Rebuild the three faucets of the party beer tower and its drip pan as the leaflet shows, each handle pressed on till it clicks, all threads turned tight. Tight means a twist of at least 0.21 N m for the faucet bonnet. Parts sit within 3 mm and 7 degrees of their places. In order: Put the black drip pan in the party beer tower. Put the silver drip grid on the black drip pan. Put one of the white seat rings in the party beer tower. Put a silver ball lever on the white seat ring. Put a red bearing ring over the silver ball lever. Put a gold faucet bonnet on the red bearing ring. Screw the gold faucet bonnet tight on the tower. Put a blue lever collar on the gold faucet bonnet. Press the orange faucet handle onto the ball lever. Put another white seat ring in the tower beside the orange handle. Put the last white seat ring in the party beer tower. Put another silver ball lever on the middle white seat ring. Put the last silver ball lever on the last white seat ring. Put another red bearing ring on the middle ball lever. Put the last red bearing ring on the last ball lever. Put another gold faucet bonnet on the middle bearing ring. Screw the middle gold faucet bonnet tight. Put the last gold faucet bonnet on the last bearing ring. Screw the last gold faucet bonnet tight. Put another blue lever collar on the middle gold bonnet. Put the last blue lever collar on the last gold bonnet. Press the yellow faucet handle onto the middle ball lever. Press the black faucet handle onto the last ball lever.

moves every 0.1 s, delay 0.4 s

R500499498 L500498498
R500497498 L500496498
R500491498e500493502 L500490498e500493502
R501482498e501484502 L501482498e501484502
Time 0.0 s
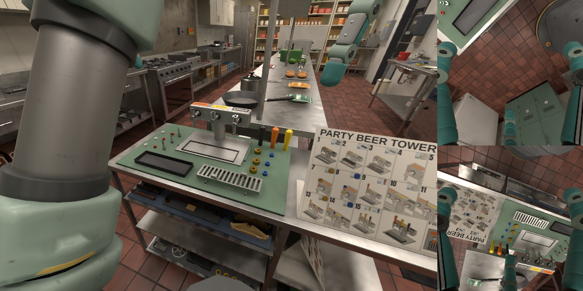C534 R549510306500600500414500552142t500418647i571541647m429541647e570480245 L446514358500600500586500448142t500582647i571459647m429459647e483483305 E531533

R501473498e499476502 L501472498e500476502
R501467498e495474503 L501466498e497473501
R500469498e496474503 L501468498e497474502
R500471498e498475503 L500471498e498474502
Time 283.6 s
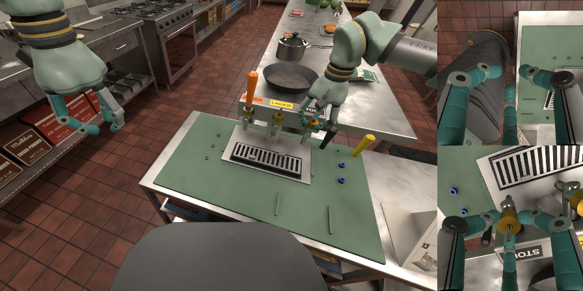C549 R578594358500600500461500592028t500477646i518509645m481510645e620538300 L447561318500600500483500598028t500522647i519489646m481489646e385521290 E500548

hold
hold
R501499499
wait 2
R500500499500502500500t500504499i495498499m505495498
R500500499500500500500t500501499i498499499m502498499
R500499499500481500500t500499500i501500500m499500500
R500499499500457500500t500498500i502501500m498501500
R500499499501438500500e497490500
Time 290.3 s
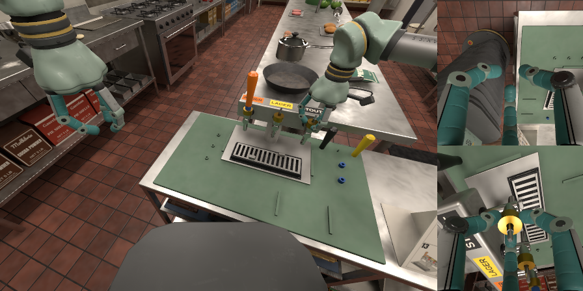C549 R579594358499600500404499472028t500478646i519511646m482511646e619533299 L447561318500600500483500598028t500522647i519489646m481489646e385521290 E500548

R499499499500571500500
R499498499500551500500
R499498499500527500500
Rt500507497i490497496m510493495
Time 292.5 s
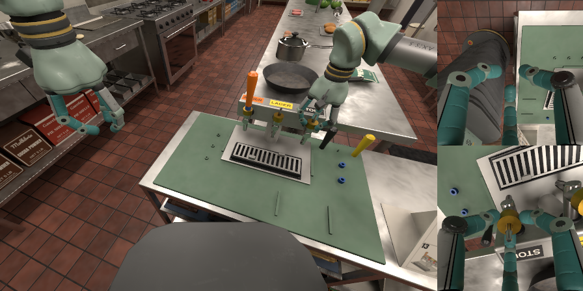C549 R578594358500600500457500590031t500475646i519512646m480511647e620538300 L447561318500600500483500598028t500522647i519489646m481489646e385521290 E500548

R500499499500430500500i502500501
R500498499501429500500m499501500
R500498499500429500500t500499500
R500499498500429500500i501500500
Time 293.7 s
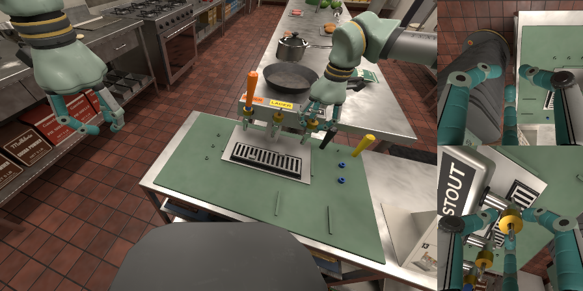C549 R578594358500600499474499403038t500473646i524513647m477514647e618530299 L447561318500600500483500598028t500522647i519489646m481489646e385521290 E500548

R500498499500429500500
R500498499500429500500
R500499499500429500500
R500499499500430501500
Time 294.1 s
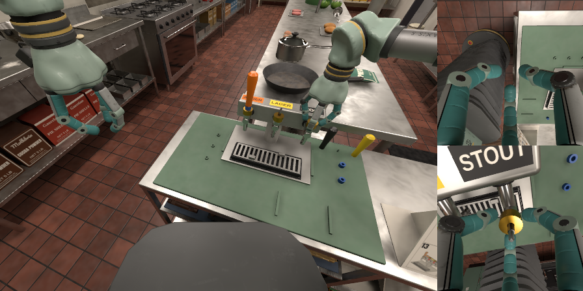C549 R578594358500600499554499416038t500473646i524513647m477514647e617528299 L447561318500600500483500598028t500522647i519489646m481489646e385521290 E500548

R500499498500430500500
R500498499500430500500
R500498499500429500500
R499499499500429500500
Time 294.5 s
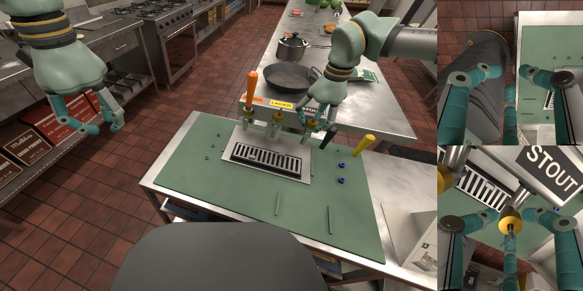C549 R578594358501600500599499485038t500473646i524513647m477514647e617527299 L447561318500600500483500598028t500522647i519489646m481489646e385521290 E500548

R500499498500429500500
R500499498500433500500
R500498499500453500500
R500499499500475500500
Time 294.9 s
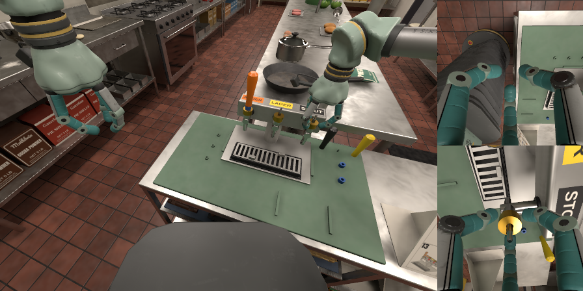C549 R578594358501600500578499563038t500473646i524513647m477514647e616525299 L447561318500600500483500598028t500522647i519489646m481489646e385521290 E500548

hold
hold
hold
hold
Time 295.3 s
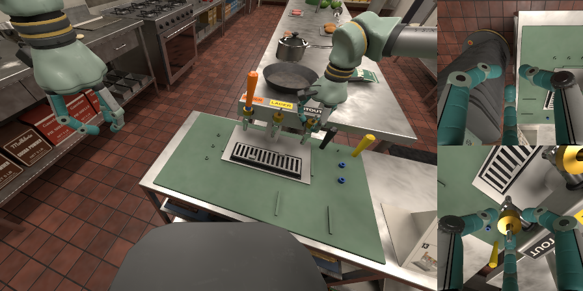C549 R579594358500600501512499599038t500473646i524513647m477514647e616524298 L447561318500600500483500598028t500522647i519489646m481489646e385521290 E500548

hold
R500498498500502500500t500505500i496498500m504497500
R500498499500508500500e496498502
R500498499500528500500i496498500
R499499499500551500500t500502499i497498499m503498499
R499499499500567500500t500505498i493496497m507496497
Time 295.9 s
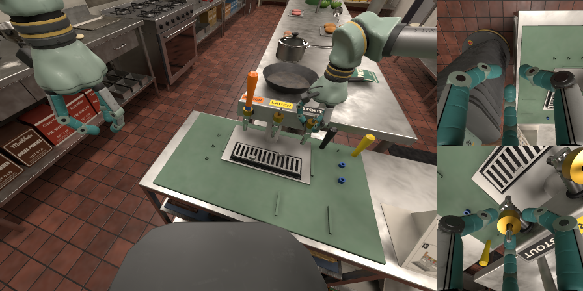C549 R578594358500600501505499600038t500473646i524513647m477514647e616524298 L447561318500600500483500598028t500522647i519489646m481489646e385521290 E500548

R499499499500573500500m508495496
R500499499500575500500t500506498i493496497m509494496
R500498498500575500500t500507497i492496496m510492495
R499498498501576500500t500508497i490496496m511491494
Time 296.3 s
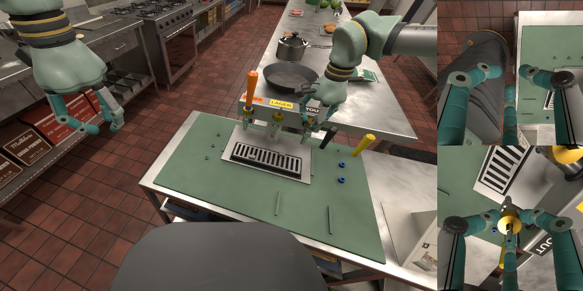C549 R578594358500600500541500591031t500477646i520511646m480512647e616524298 L447561318500600500483500598028t500522647i519489646m481489646e385521290 E500548

R499498498500576500500t500509496i489496495m512490493
R499498499500576500500m511490494
R499498499500575500500t500508497m511489494
R499498499500575500500i488495495
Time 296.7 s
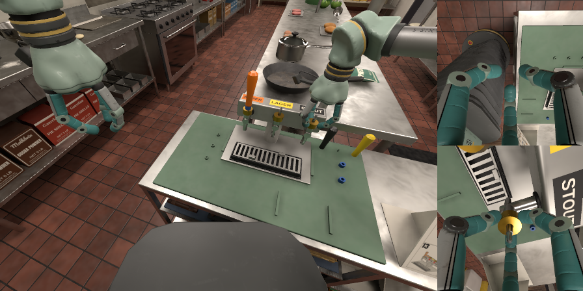C549 R579594358500600500597500526028t500478646i519510646m481513646e616525299 L447561318500600500483500598028t500522647i519489646m481489646e385521290 E500548

R499498498500575500500e499503503
R499498499500575500500
R498498499500575500500
R498498499500575499500
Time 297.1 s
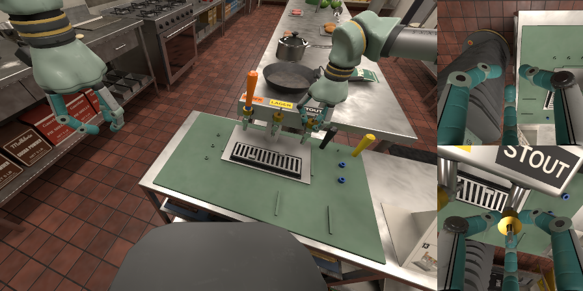C549 R579594358500600499581499441027t500478646i518510646m481513646e617527299 L447561318500600500483500598028t500522647i519489646m481489646e385521290 E500548

R498498499500576500500
R498498499500576500500i489496495m510489494
R498498499500575500500
R498498500500575500500
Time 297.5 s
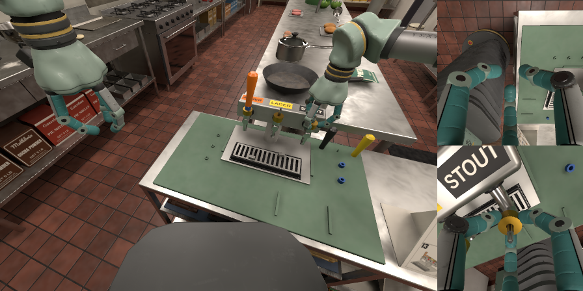C549 R579594358500600499505499400027t500478646i519510646m481512646e617529299 L447561318500600500483500598028t500522647i519489646m481489646e385521290 E500548

R499498500500575500500
R499498500500575500500t500508497i489497496m509489495
R499498500500575500500
R499498500500576500500
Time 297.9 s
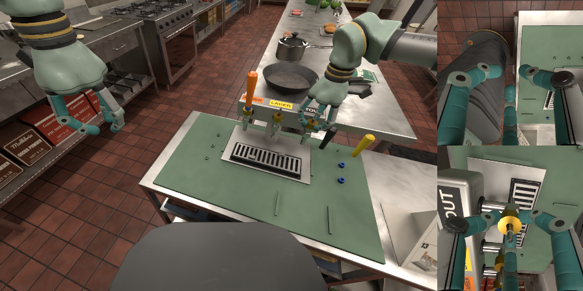C549 R578594358499600499425499433027t500478646i519510646m481512646e618531299 L447561318500600500483500598028t500522647i519489646m481489646e385521290 E500548

R499498500501576499500e499505502
R500499500500575499500t500508496i491498496m508490494
R500498500500571500500t500507497m508491495
R500498500500551500500i492498497
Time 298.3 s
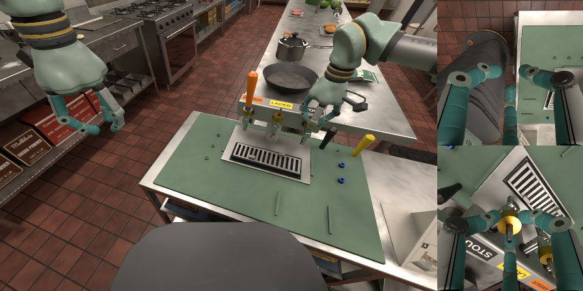C549 R578594358499600500401499516028t500477646i518510646m481511646e619534300 L447561318500600500483500598028t500522647i519489646m481489646e385521291 E500548

R500498499t500509496i491498496m510491494
Rt500508497i493498497m509492495
Rt500510496i491497496m511491494
Rt500507498i495499498m507492496
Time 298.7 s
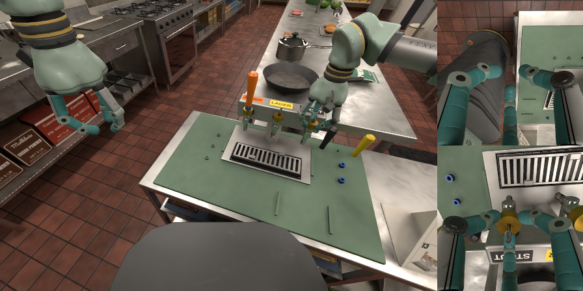C549 R578594358500600500448500586028t500477646i517510645m480510646e619536300 L447561318500600500483500598028t500522647i519489646m481489646e386521290 E500548

hold
hold
R501498499t500507497
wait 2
R501498499501502500500t500505498i496498499m505494497
R501498499501500500500t500502499i499499499m502498499
R501498499501480500500t500499500i501500500m499500500
R501498499500456500500t500498500i501501500m498501500
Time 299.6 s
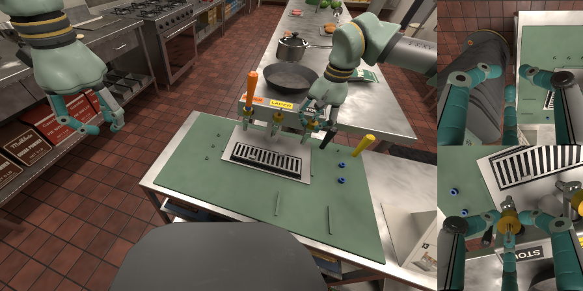C549 R578594358500600500460500592028t500477646i518511645m480510646e620537300 L447561318500600500483500598028t500522647i519489646m481489646e386521290 E500548

R500498499500437500500t500497500i502502500m497501500
R500499498500430500500t500498500
R499499498500428500500t500499500
R500499498500428500500
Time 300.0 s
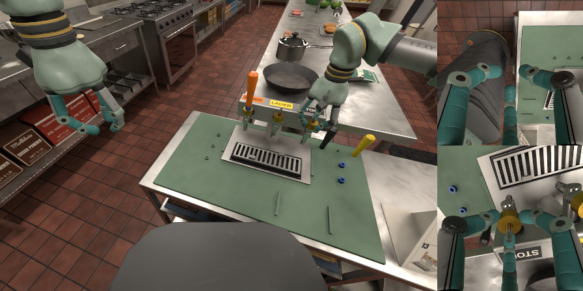C549 R579594358500600501451499587031t500476646i520511646m479510646e620537300 L447561318500600500483500598028t500522647i519489646m481489646e385521290 E500548

R500499499500428500500m500501500
R500499499500428500500i501500500
R500498499500428500500i502501500m500502500
R499498499500428500500t500499500
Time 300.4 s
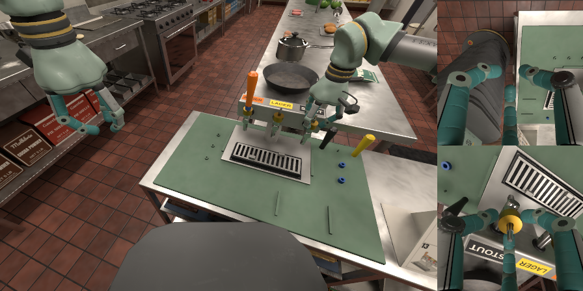C549 R579594358499600500403499524035t500473646i521513646m477511646e620535299 L447561318500600500483500598028t500522647i519489646m481489646e385521290 E500548

R500499499500428500500
R500499498500428500500
R500499498501428500500
R499498499501428500500
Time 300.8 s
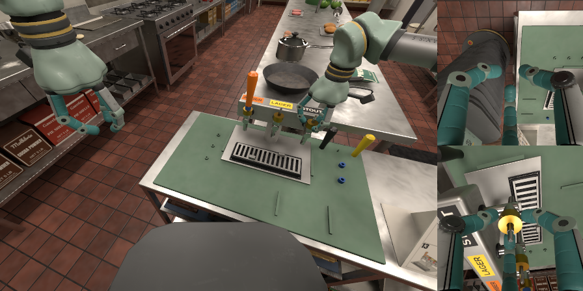C549 R579594358499600499418499443036t500473646i522513646m477513646e619532299 L447561318500600500483500598028t500522647i519489646m481489646e385521290 E500548

R499498499501428500500i501500500
R500498499500429500500
R500499499500429500500e494492502
R500499499500428500500
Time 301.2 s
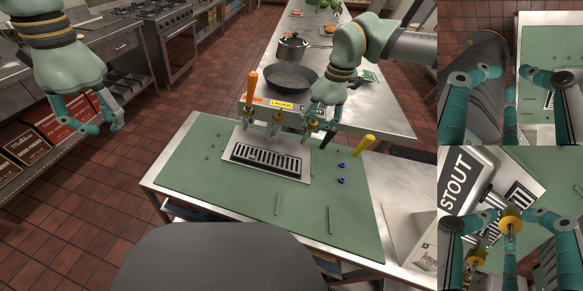C549 R579594358500600499489499401038t500473646i523514646m477513646e618530299 L447561318500600500483500598028t500522647i519489646m481489646e385521290 E500548

R500499499500428500500
R500498498500428500500
R500499498500428500500
R500498499500432500500
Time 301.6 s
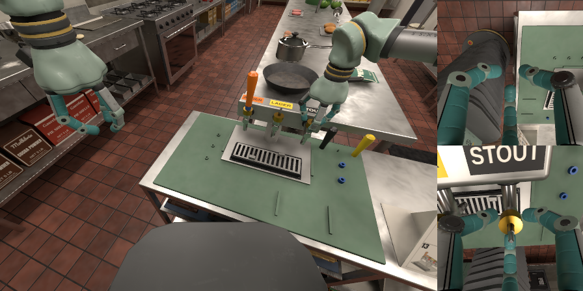C549 R579594358500600499567499426038t500473646i524514646m477513646e617528299 L447561318500600500483500598028t500522647i519489646m481489646e385521290 E500548

R500499499500452500500
R500499499500475500500
hold
hold
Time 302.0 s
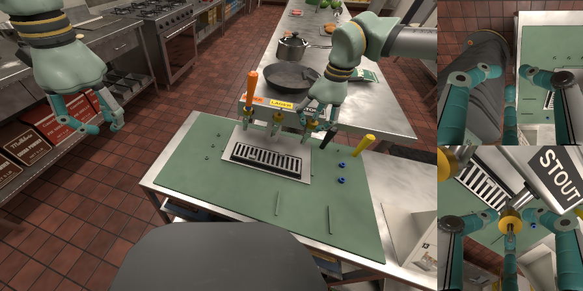C549 R579594358501600500600499502038t500473646i524514646m477513646e616526299 L447561318500600500483500598028t500522647i519489646m481489646e385521290 E500548

hold
hold
hold
R500498498500502500500t500504500i497498500m504498500
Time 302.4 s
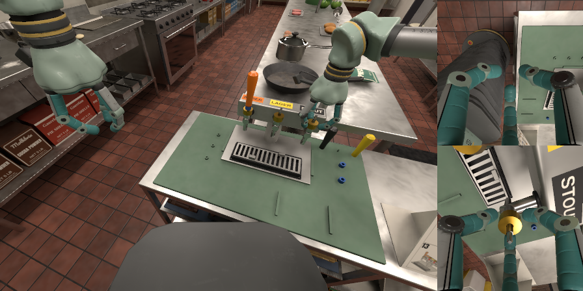C549 R579594358501600500594499533038t500473646i524514646m477513646e616525299 L447561318500600500483500598028t500522647i519489646m481489646e385521290 E500548

R500498498500507500500
R500498499500525500500t500504500m504498500
R500499499501545500500t500504500i497498500m504498500
R500499499500560500500t500504501i497498501m499500500
R500499499500566500500t500499500m499500500
R500499499500567500500t500504498i496498498m506496497
R500499499500567500500t500512494i484493492m518489491
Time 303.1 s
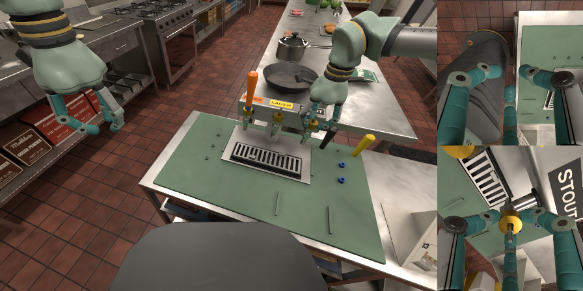C549 R579594358501600500598499518032t500476646i521512646m480512647e616525299 L447561318500600500483500598028t500522647i519489646m481489646e385521290 E500548

R500499498500567500500t500520491i477488486m526484485
R500498499500567500500t500519491i476488486m525484485
R500498499500567500500
R500498499500567499500m522485486e499503502
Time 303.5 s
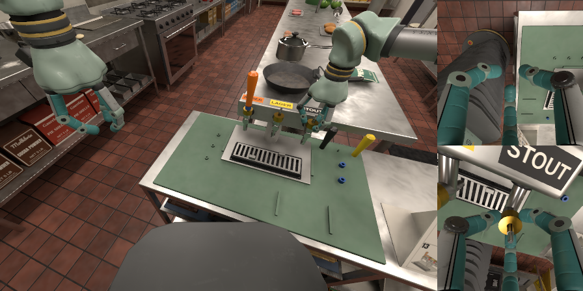C549 R579594358500600499583499445029t500478646i520510647m480513647e617527299 L447561318500600500483500598028t500522647i519489646m481489646e385521290 E500548

R500498499500568499500t500517492i477489487m522485487
R500498498500568499500i477490487
R499498498500568500500
R499498498500565500500
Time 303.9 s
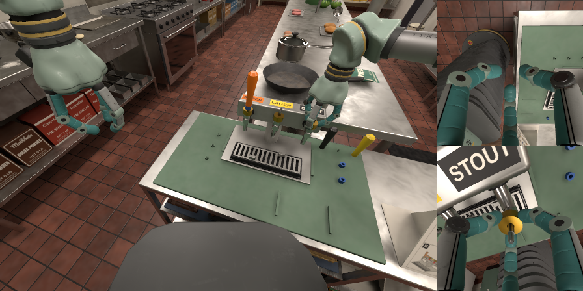C549 R579594358499600499519499402026t500480646i520509646m482512646e618529299 L447561318500600500483500598028t500522647i519489646m481489646e385521290 E500548

R499498499500554500500
R499498499500542500500t500516492i478490488m520485488
R499498499500532500500
R499498499500529500500
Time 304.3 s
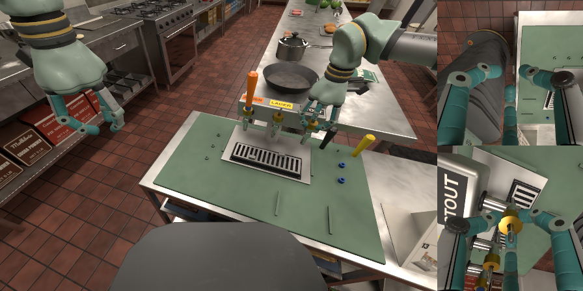C549 R579595358499600500443499418026t500479646i520509646m482512646e618531299 L447561318500600500483500598028t500522647i519489646m481489646e385521290 E500548

R499498499500528500500
R499498499500528500500
R499498499500528500500
R499498499500528500500t500517492i477491488
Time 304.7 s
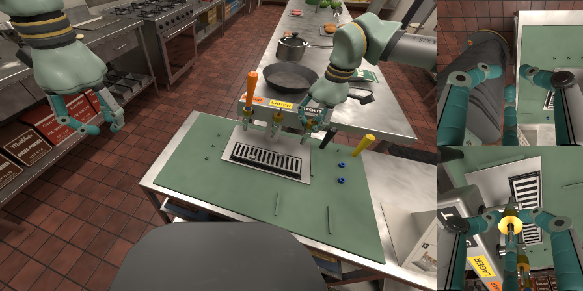C549 R579595358499600500410499456026t500479646i520509646m482512646e619533299 L447561318500600500483500598028t500522647i519489646m481489646e385521290 E500548

R499498499500528500500
R499498499500527500500
R499498499500527500500e497498502
R499498499500528500500
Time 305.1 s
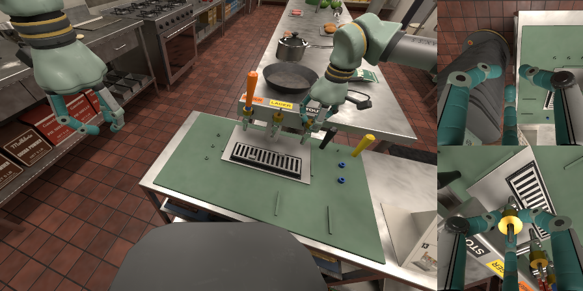C549 R579595358499600500401499488026t500479646i520509646m483512646e619534299 L447561318500600500483500598028t500522647i519489646m481489646e385521290 E500548

R499497499500528500500
R499498499500528500500
R499498499500528500500
R499498499500528500500
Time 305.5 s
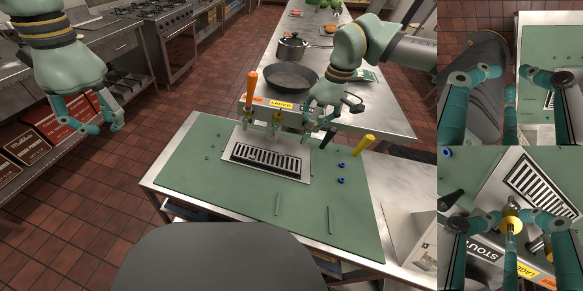C549 R579595358499600500402499521026t500479646i520509646m482512646e619534299 L447561318500600500483500598028t500522647i519489646m481489646e385521290 E500548

R499498499500528500500
R499498499500528500500
R499498499500528500500t501517492i477492488m520484488
R499497499500528500500
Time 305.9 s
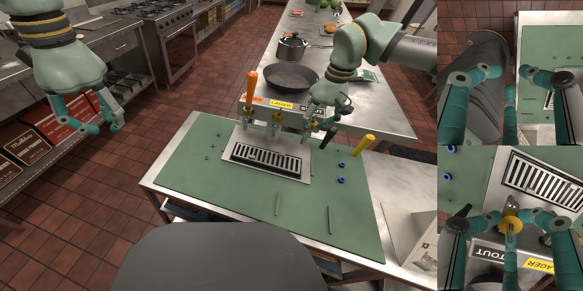C549 R579594358500600501415499552026t500479646i520509646m483512646e619534299 L447561318500600500483500598028t500522647i519489646m481489646e385521290 E500548

R499497499500528500500
R499498499500526500500
R499498499500519500500
Rt501517492i476495488m518483488
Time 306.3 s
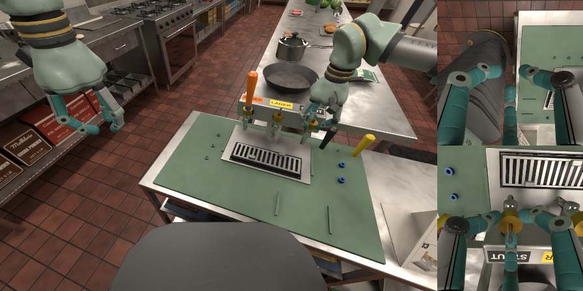C549 R579594358500600501436500577026t500479646i520509646m483512646e619536300 L447561318500600500483500598028t500522647i519489646m481489646e385521290 E500548

Rt501517492i476496489m517483488
Rt501516492m517482488
Rt501516492
Rt501513494i482497492m514488492
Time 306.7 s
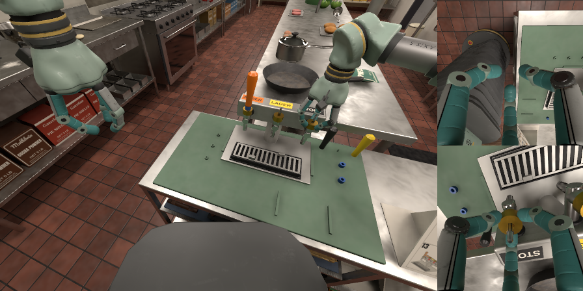C549 R579594358500600500459500591027t500479646i521508646m484513646e619537300 L447561318500600500483500598028t500522647i519489646m481489646e385521290 E500548

R499498499500499500500t500504498i494499498m505495498
Rt500499500i501500500m500501500
R499498499500498500500t500498500i502501500m498501500
R499498499500498500500t500497500i502502500m497501500
R499498499500497500500i502502500m497501500
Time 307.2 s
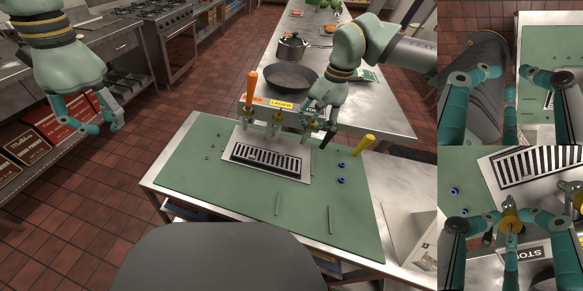C549 R579594358500600500460500592027t500479646i521508646m483513646e620537300 L447561318500600500483500598028t500522647i519489646m481489646e385521290 E500548

R500497499500497500500t500498500
R500489498
R501478498i500501500m498501500
R503461496501498500500i500502500m498500500
